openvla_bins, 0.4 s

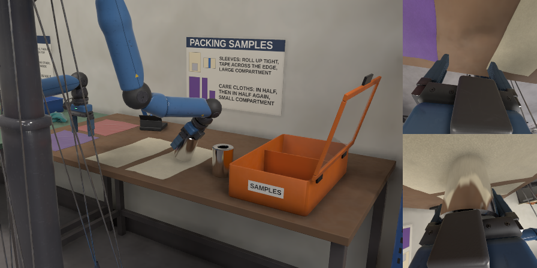R -84 36 1685, -56 61 56, -56 22 -80, 85. L -519 -11 1778, 0 96 27, 83 15 -53, 94. Base. Camera 560, 0 -96 -27

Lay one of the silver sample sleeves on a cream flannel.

127 122 127 116 134 110 204 128 128 128 128 128 128 255 128 128 128
